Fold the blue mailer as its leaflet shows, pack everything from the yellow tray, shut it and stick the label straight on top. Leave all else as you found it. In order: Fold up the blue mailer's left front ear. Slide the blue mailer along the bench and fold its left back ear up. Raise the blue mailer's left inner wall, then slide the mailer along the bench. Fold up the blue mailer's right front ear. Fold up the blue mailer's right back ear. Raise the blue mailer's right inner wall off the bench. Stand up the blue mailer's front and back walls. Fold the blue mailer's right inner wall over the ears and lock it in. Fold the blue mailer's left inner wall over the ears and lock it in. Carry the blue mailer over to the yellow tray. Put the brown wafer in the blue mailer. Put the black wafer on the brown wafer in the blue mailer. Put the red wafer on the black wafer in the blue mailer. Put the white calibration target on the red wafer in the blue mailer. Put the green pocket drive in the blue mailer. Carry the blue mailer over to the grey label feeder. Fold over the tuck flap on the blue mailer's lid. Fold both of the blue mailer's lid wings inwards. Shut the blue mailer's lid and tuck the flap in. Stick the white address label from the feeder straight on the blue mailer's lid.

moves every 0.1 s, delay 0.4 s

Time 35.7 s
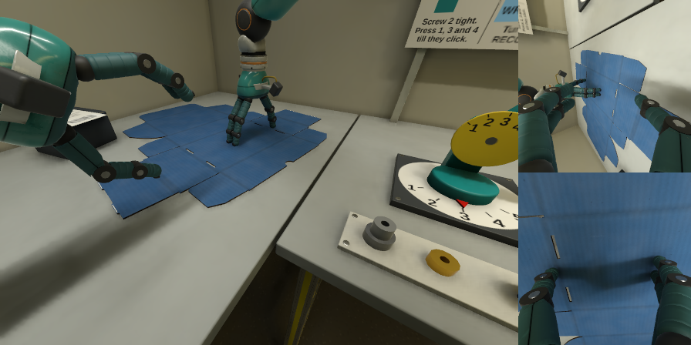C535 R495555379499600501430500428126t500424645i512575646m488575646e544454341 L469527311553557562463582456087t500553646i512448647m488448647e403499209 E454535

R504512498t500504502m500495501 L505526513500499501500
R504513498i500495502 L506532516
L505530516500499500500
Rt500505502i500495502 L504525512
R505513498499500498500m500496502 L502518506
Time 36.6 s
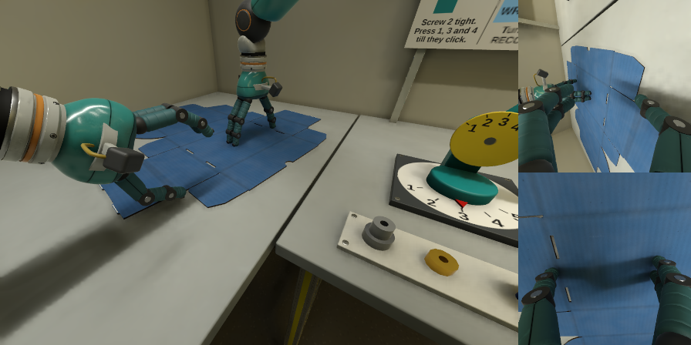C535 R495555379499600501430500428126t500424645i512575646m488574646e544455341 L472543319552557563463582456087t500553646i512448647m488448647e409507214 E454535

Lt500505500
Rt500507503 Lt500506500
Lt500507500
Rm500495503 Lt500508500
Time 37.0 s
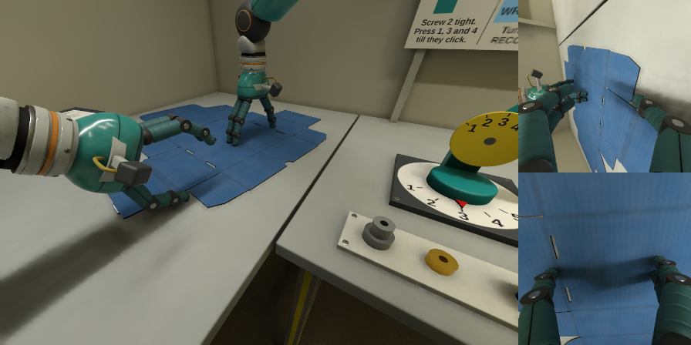C534 R495555379499600501430500428126t500424645i512574646m488574646e544455341 L472546319552557563463582456083t500548646i512448647m488448647e411509214 E454535

Rt500508503i500494503 L501503502t500509500
L504502505
R505514498m500494502 L507501508t500510499e503498508
Ri500493503 L508502509
Rt500508503 L507503508t500509499
Ri500493502m500494502 L505503506
L505503506
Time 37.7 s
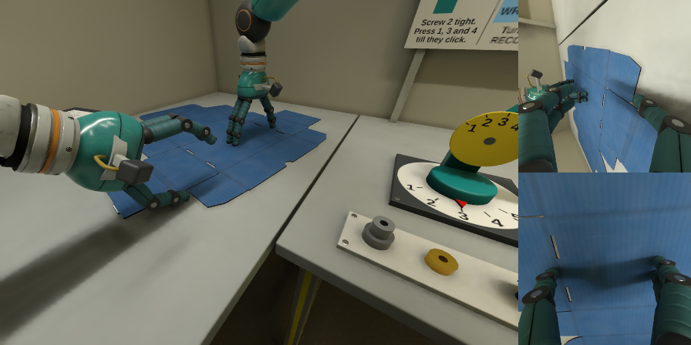C534 R495555379499600501430500428126t500424645i512575646m488575647e544455341 L473545320552558563463582456084t500550646i512448647m488448647e411509215 E454535

Rm500494502 L504503505
Rt500509503 L504502505501500499500t500503500
L503501504
L503500504t500500501
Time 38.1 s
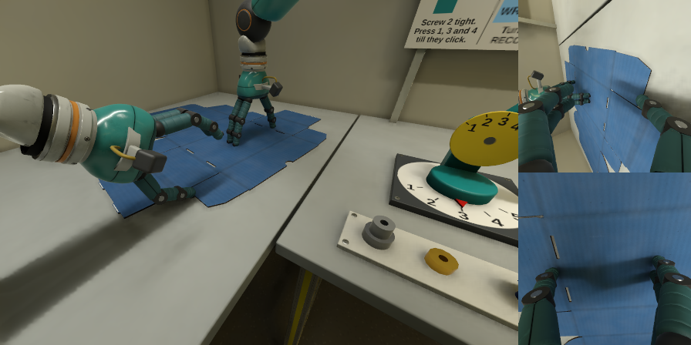C534 R495555379499600501430500428126t500424645i512574647m488574647e544455342 L475544322551558563463581455089t500555645i512448647m488448647e412508218 E454535

Ri500493503 L503498504t500499501
Rt500510504 L503496504t500497501
Ri500492503m500493502 L503492504t500495501
L504487505t500493501
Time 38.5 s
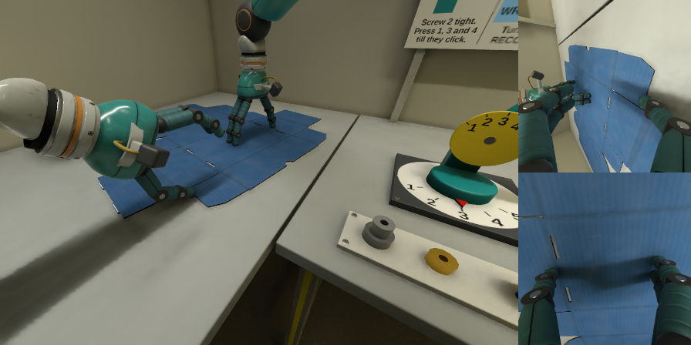C534 R495555379499600501430500428126t500424645i512574646m488574646e544454341 L475544322551559563462581455092t500558644i512448647m488448647e412507219 E454535

L507482507t500491501
L509480510t500489502
Rm500493503 L513480514t500487502
Rt500511504 L515482516t500485502
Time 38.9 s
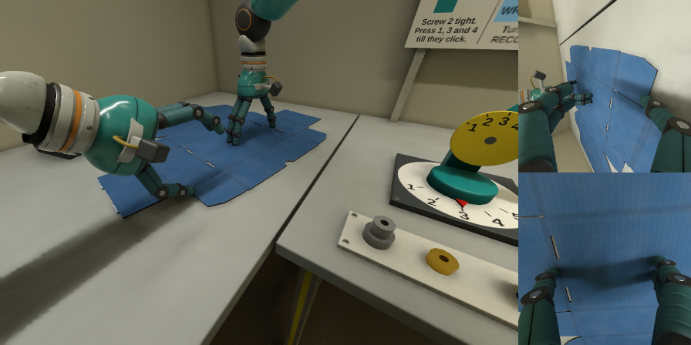C535 R495554379499600501430500428126t500424645i512575646m488575646e544454341 L476542323551559563463581455095t500560645i512448647m488448647e412506219 E454535

R504515498 L511491512t500488501
Lt500500499
Lt500504499
Ri500492503
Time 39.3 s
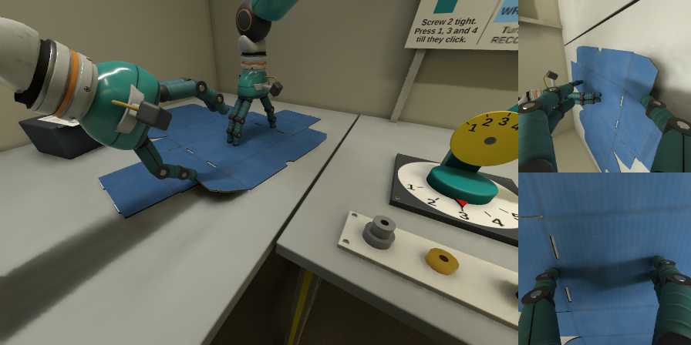C534 R495555379499600501430500428126t500424645i512574647m488573646e545455341 L478534325551559562462581455093t500559645i512448647m488448647e413502223 E454535

Lt500503500
hold
L499501503t500501500
L499502504
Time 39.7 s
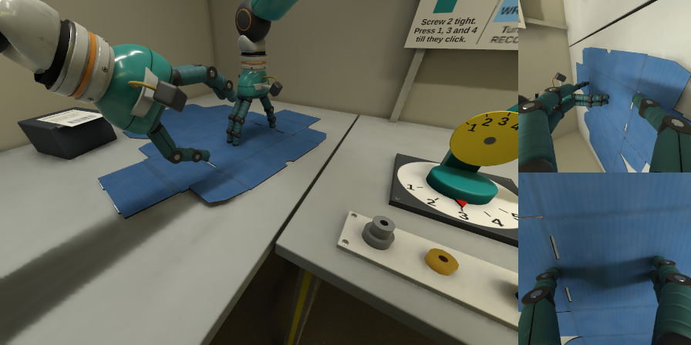C534 R495554379499600501430500428126t500425645i512574646m488574647e544454341 L481531328552558563463582456084t500550646i512448647m488448647e415502225 E454535

hold
hold
hold
L488495489
L478495478e478495477
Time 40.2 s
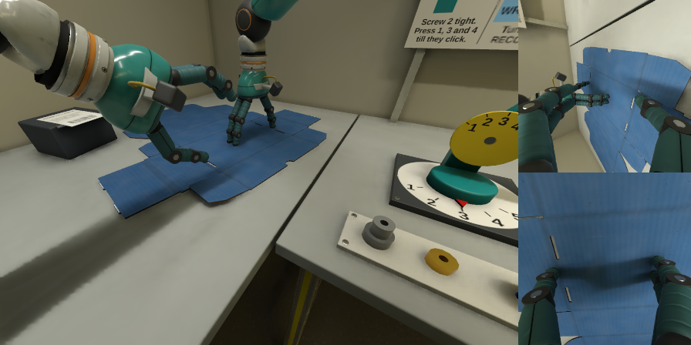C535 R495554379499600501430500428126t500425645i512574646m488574647e544454341 L481531328552557563463582456087t500553646i512448647m488448647e415502225 E454535

L477518479
L485543486
Rm500494502 L494540495
L499525501
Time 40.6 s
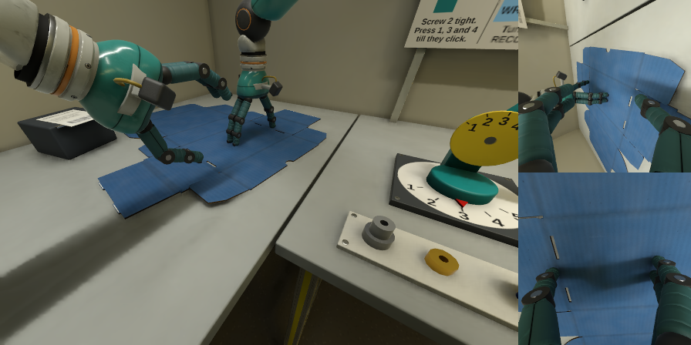C535 R495554379499600501430500428126t500425645i512574646m488574647e544454341 L477530324552557564463582456087t500553646i512448647m488448647e413502223 E454535

Rt500511503 L501514503
L500509503
Rm500494503 L501506502
Rt500511504 L501505502
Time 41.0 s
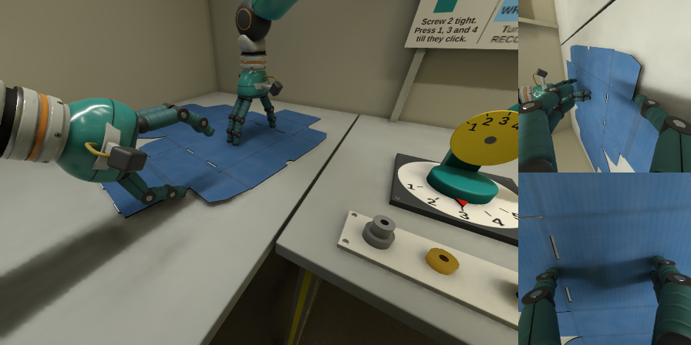C535 R495554379499600501430500428126t500425645i512574647m488574647e544454341 L472543319552557563463582456087t500553646i512448647m488448647e410507215 E454535

Lt500505500
Lt500506500
Lt500507500
Rm500494502 Lt500508500
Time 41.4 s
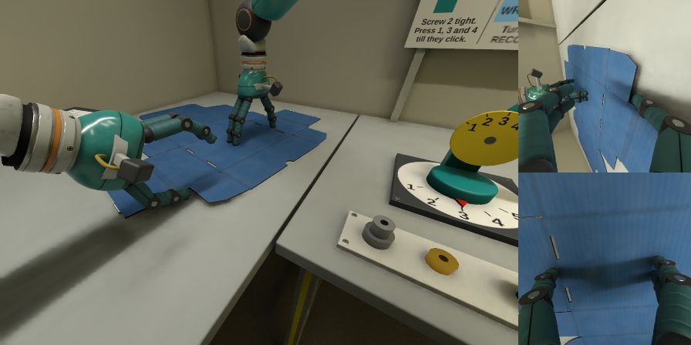C534 R495554379499600501430500428126t500425645i512574646m488574647e544454341 L472545320552557563463582456083t500549646i512448647m488448647e411509215 E454535

L501504502t500509500
L505503505
Rt500512504 L508502508t500510499
Ri500492503 L507503506500499500500
Rt500512505 L503503504t500509499
L504505505500500499500
L506505507
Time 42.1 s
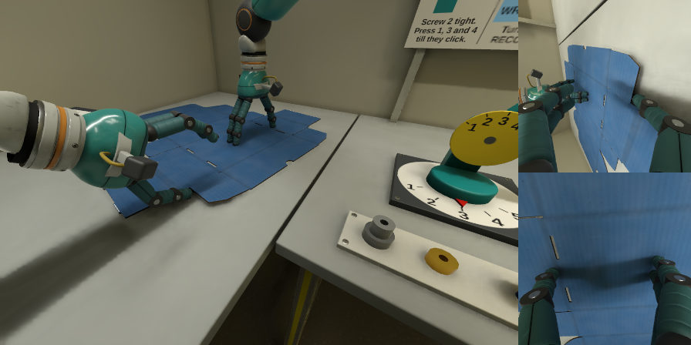C534 R495554379499600501430500428126t500425645i512574647m488574647e544454341 L473545321552558563463582456085t500550646i512448647m488448647e411509216 E454535

hold
L505506506
Rt500512504 L505506506t500504501
L506506506
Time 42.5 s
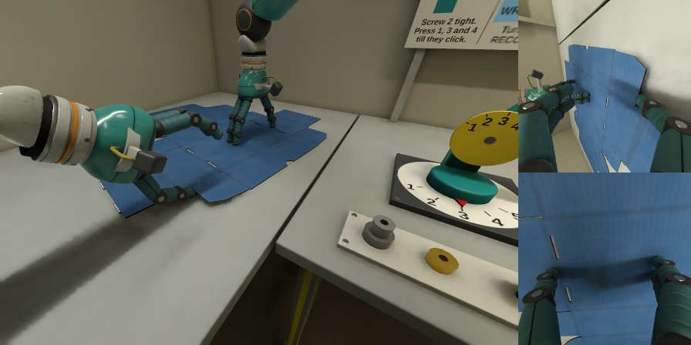C534 R495554379499600501430500428126t500425646i512574647m488574647e544454342 L475544322551558564463581455088t500554645i512448647m488448647e412509218 E454535

Lt500502501
Rm500495501 L505506506
L505505506t500500501
L505504506
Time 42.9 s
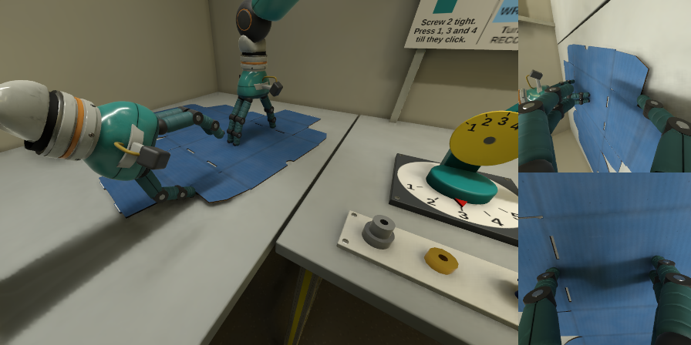C534 R495554380499600501430500428126t500425646i512574647m488574647e544455342 L475544322550559563462581454090t500556645i512448647m488448647e413508219 E454535

Rt500511503m500495502 Lt500499502
Lt500498502
L505503505t500497502
L506501506t500496501
Rm500496502 Lt500495501
Lt500493501
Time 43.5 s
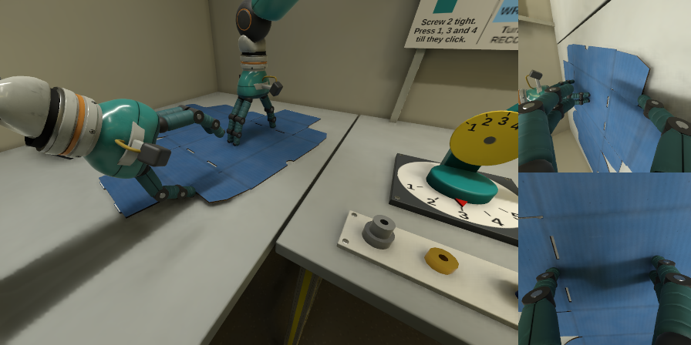C534 R495554380499600501430500428126t500425645i512574647m488574646e544454342 L475544323550560563462580454092t500557645i512448647m488448647e413508219 E454535

L505500505t500491501e501501501
Rt500511504 L505498505t500490501e501500501
Lt500489501
L505498506t500488501
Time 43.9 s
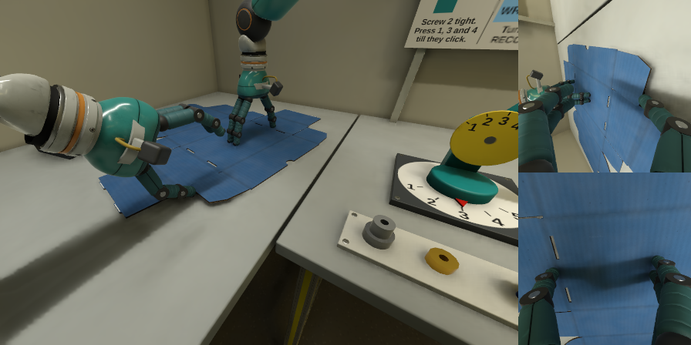C534 R495554379499600501431500428126t500425645i512574647m488574647e544454342 L475543323550560563462580454093t500558645i512448647m488448647e413507219 E454535

L506494506t500487501
L507489507t500487501
L507492507t500486501
L506496507
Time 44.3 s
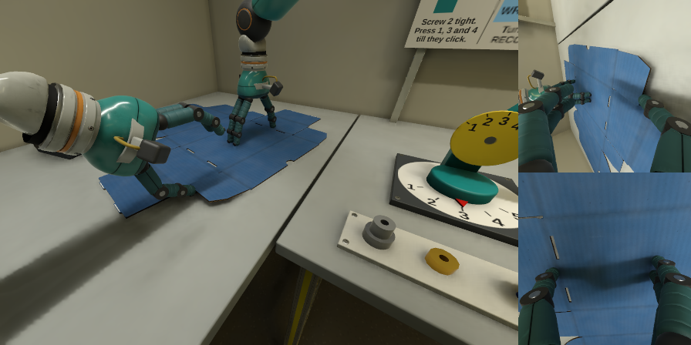C534 R495554379499600501431500428126t500425645i512574647m488574647e545454341 L475543323550560563462580454092t500558645i512448647m488448647e413507219 E454535

L508492509t500487501
Rt500512505 L511487511
Ri500493503 L510491510
L504496506t500496501
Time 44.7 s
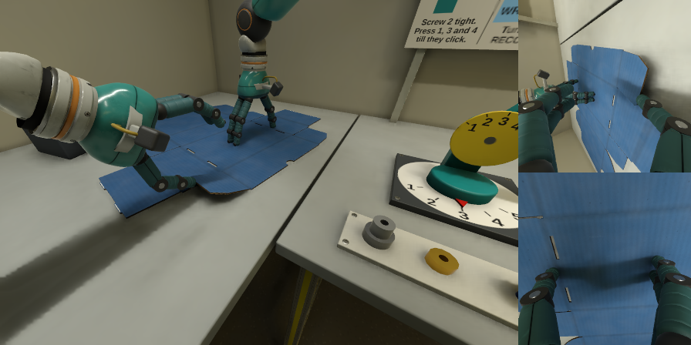C534 R495554379499600501431500428126t500425645i512574647m488574647e545454342 L476540323550560563462580454089t500554645i512448647m488448647e412505220 E454535

Rt500511504 L505493507t500500501
Ri500492503 L508488511t500503500
L507491509t500504500
Rt500510503 Lt500504499
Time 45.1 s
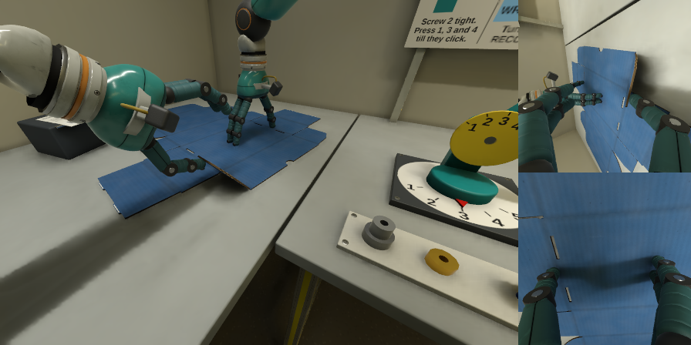C535 R495554379499600501431500428126t500425646i512574647m488574647e544454341 L479536325551558563463581455078t500544646i512448647m488448647e413504222 E454535

Lt500503499
Rt500509503 Lt500503499
Lt500503500
Lt500502500
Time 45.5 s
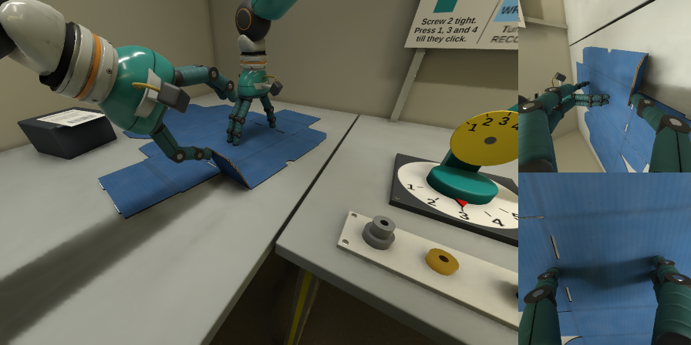C535 R495554379499600501431500428126t500426646i512574647m488574647e544454341 L481532328551557564463582456082t500548646i512448647m488448647e415502226 E454535

hold
Rt500509503
L497503499
Ri500492502 L485513487
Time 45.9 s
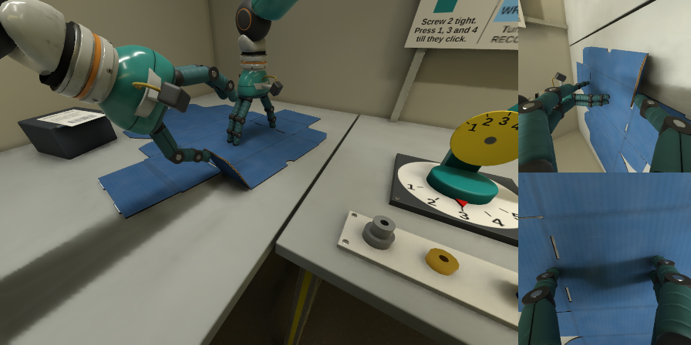C535 R495554379499600501431500428126t500425646i512574647m488574647e544454341 L481531328551557564463582456087t500552646i512448647m488448647e415502226 E454535

L476522476e482509470
Rt500509503 L485522482501504499500
L501517497502509498500
L510515504502511497500
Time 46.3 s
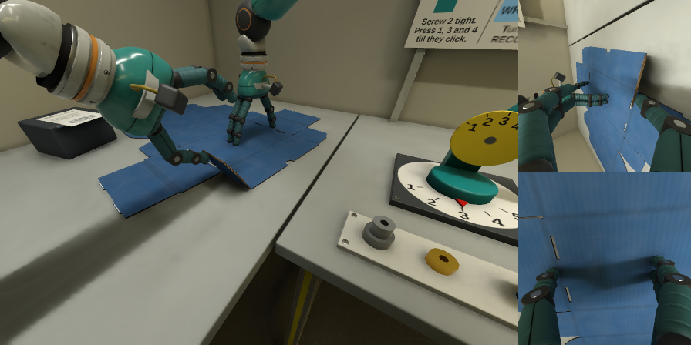C535 R495554379499600501431500428126t500425645i512574647m488574647e544454341 L480532327551557564463582456087t500553646i512448647m488448647e415503225 E454535

L512512505501510497500
L514501507501506499500
L517489511
Rt500509504i500493503 L520482514500500500500
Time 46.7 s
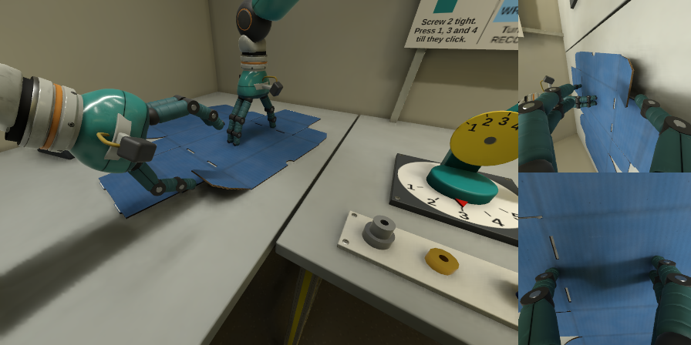C535 R495554379499600501431500428126t500424645i512574646m488574647e544454341 L476541321558555561461584461087t500553646i512448647m488448647e411506217 E454535

Rm500496501 L523482517
L526488520
Ri500493503 L527495523
L525504523
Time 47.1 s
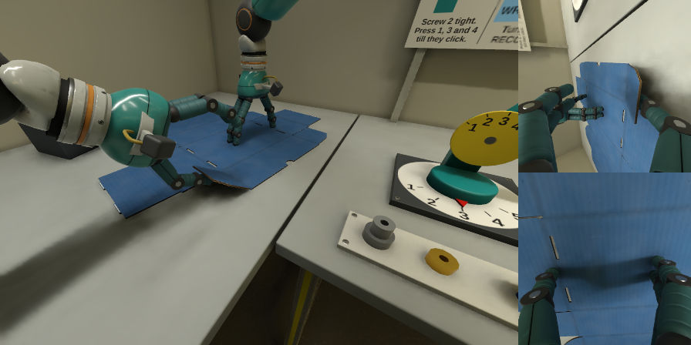C535 R495554379499600501431500428126t500425645i512574646m488574647e544454341 L483539324563553557460585465087t500553645i512448647m488448647e415508222 E454535

Rt500509503 L522511522t500498500
Rm500497502 L517516518
L512518514
Rt500508503 L507514508
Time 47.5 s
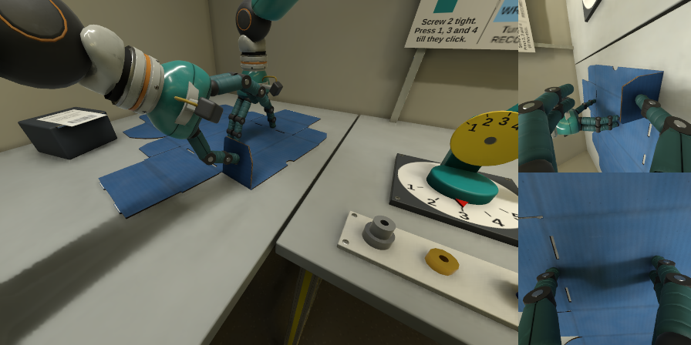C535 R495554379499600501431500428126t500425646i512574647m488574646e544454341 L494534332563553557460585465088t500554645i512448647m488448647e422504232 E454535

L505508503
L503499494
L503492485
L503489477
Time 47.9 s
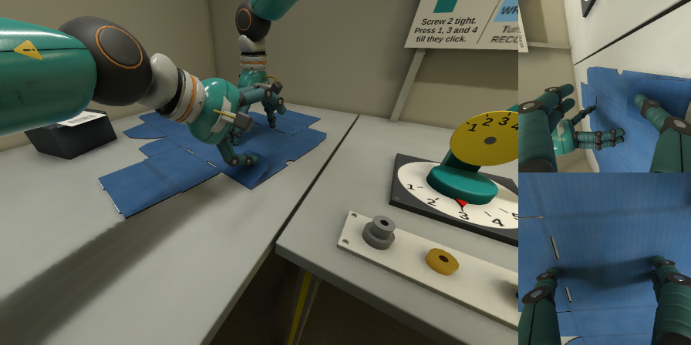C535 R495554379499600501431500428126t500425646i512574647m488574647e544454341 L501540339563553557460585465086t500552645i512448647m488448647e432505238 E454535

L504490474
L503495478500496499500
L504500485502493497500t500501501e505536477
Rm500497501 L498500494502493497500t500501500e520551475
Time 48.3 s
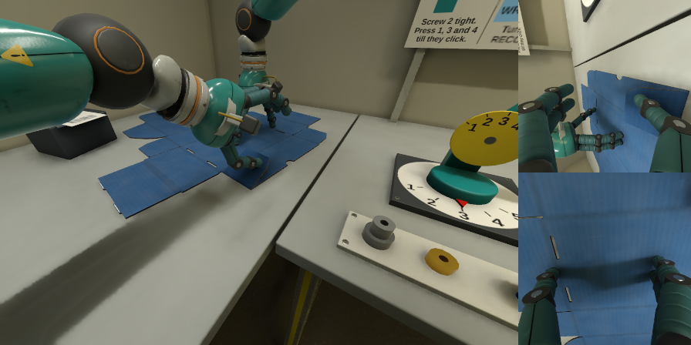C535 R495554379499600501431500428126t500425646i512574647m488574647e544454341 L503539334563553557460585465086t500552645i512448647m488448647e430506237 E454535

Rt500507503 L491499503e516530487
L489495510e508507499
L488489513e506500504
Ri500494502 L484484516e503495508
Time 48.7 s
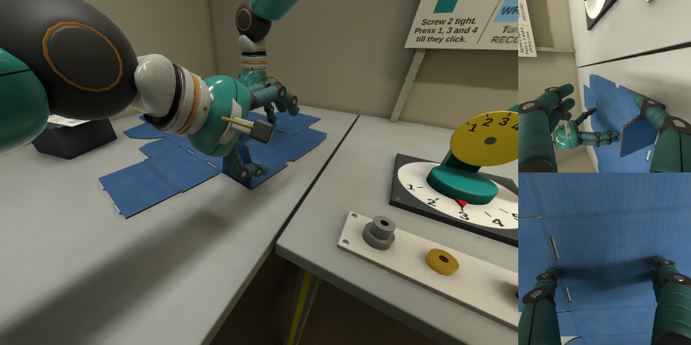C535 R495554379499600501431500428126t500425646i512574647m488574647e544454341 L505537325560550562465586464087t500552646i512448647m488448647e426512229 E454535

Rm500497500 L479481520
Rt500507502 L474482525
L470486528t500501500
L469493529t500502500
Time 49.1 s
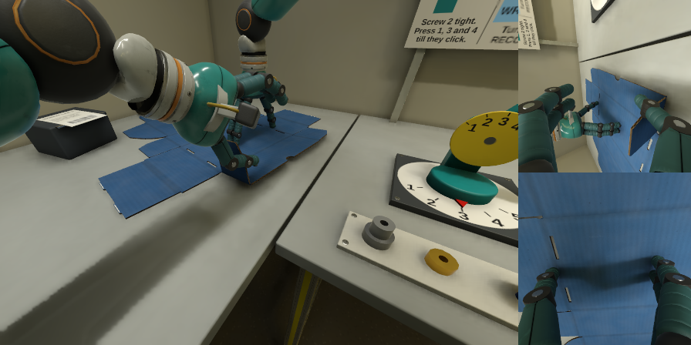C535 R495554379499600501430500428126t500425646i512574647m488574647e544454341 L500532328559550563466587463087t500552645i512448647m488448647e431519227 E454535

L468500530
Rm500497502 L470507528t500503500
L475512524t500504500
Rm500497502 L482512518
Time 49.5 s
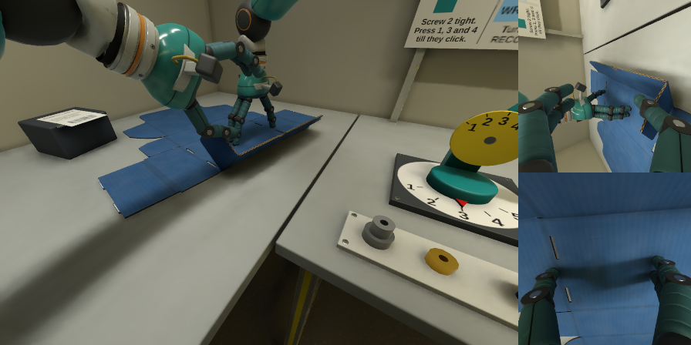C535 R495554379499600501430500428126t500424645i512574647m488574646e544454341 L490524338559550563466587463085t500551646i512448647m488448647e430512232 E454535

L490510511
Rt500508503 L495506506t500504500
hold
Lt500505499
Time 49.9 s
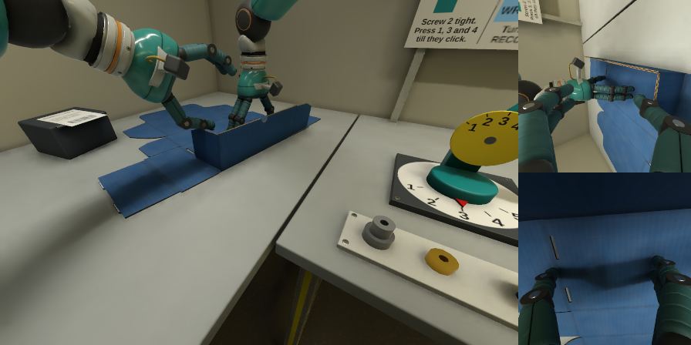C535 R495554379499600500430500428126t500424645i512574647m488574646e544454341 L478526348559550563466586463086t500551646i512448647m488448647e432506238 E454535

Lt500505499
hold
L498501502t500506499
Rm500498501 L498493502
Rt500509504 L497487504t500505499
L493486509t500502500
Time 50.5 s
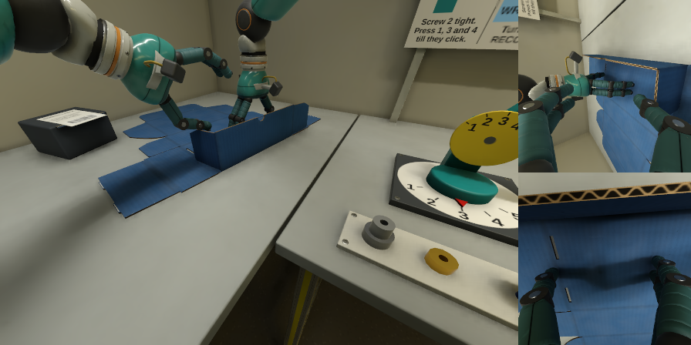C534 R495554379499600501430500428126t500424645i512574647m488574647e544454341 L477527350559550563465586463086t500551646i512448647m488448647e434505239 E454535

L484486502499497500500t500498501
L475484484498492501500t500496501
L467490469498488501500
Rt500508503 L465502465498487501500t500498500
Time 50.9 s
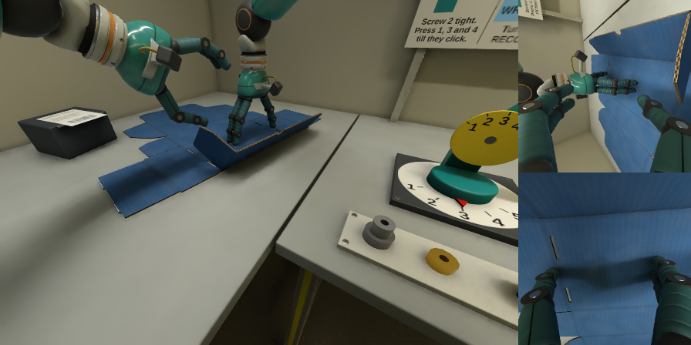C535 R495554379499600501430500428126t500425645i512574647m488574647e544454341 L476523351559550564465586464091t500557645i512448647m488448647e433503240 E454535

R505515496 L465513466497488501500
R508515493 L466518467497488501500
R512515489i500494503e510505501 L465520467497488502500e487523460
R517515485t500507503m500497501e515504502 L466520466497488502500e503537463
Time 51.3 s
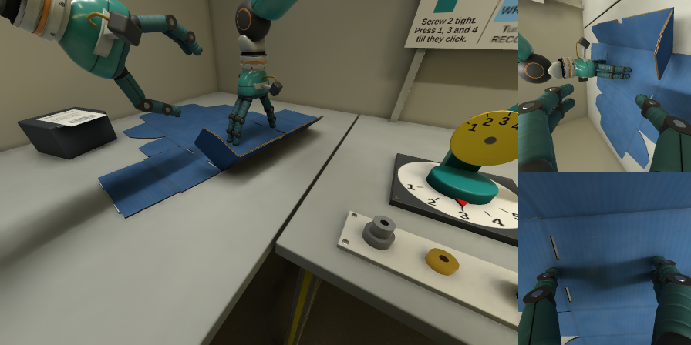C535 R495554379499600501430500428126t500425646i512574646m488574647e544454341 L464517342549552570470585457088t500553646i512448647m488448647e423503233 E454535

R520515484 L474516474498490501500e511536472
R521515484 L488509488e509519487
R521515484 Le503504498
R521515484t500506502e517504500
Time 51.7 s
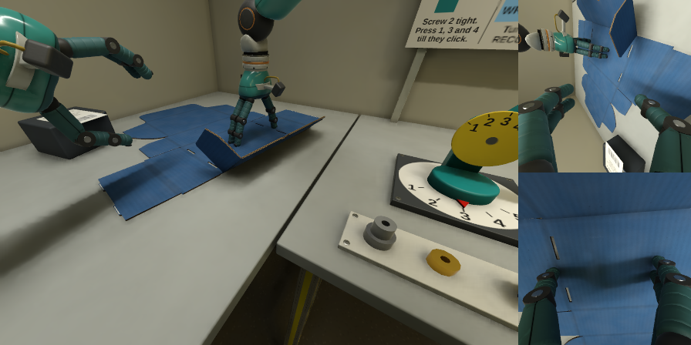C535 R497554377499600501430500428126t500425646i512574647m488574647e547454341 L449525327534556575476583449087t500553646i512448647m488448647e413511215 E454535

R521515483e518506501
R521514483t500505502i500492503
R517514481t500505502i500492502 L500502501
R512514480m500496502
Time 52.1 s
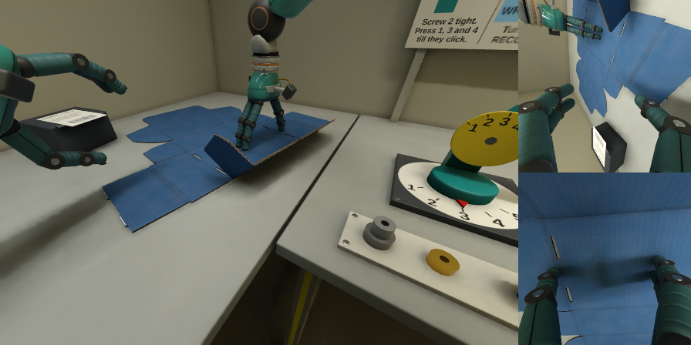C535 R502554372499600502431500428126t500425646i512575647m488574646e553451341 L443528321529557577479582447087t500553646i512448647m488448647e416521207 E454535

R509514478
R508514477t500506502e506505500
R507514477m500498501e505507501
R506514477
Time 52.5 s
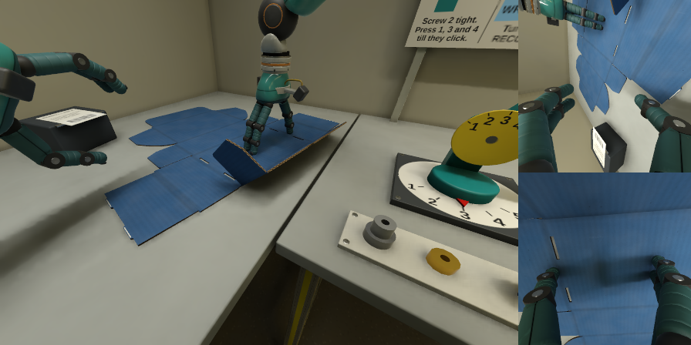C535 R507554366499600501430500428126t500424646i512574647m488574647e560450340 L443527322529557577479582447087t500553646i512448647m488448647e416520208 E454535

R506514477499499497500i500495502m500499500
R506514477t500508503
R506514479i500496502
R506513482t500509503m500500501
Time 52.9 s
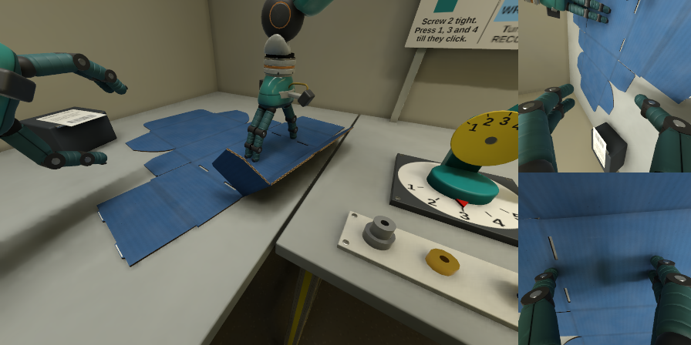C535 R507554359498600501430499429126t500423645i512572647m488572647e563450340 L443528322529557577479582447087t500553646i512448647m488448647e416520207 E454535

R506513487t500509504m500501500
Rt500509504i500496502
Rt500509504i500497502
Rt500510504
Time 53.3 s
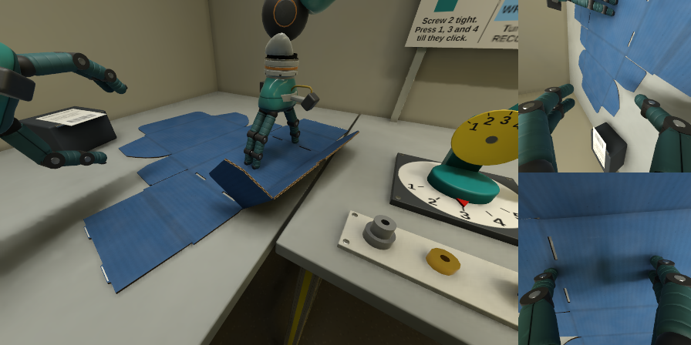C535 R507554352498600500430499428126t500423645i512573647m488572647e565449339 L443527322529557577479582447087t500553646i512448647m488448647e415520208 E454535

Ri500497501 L500501501
hold
Rm500501500
Ri500497501
hold
Rm500501499
L500501500
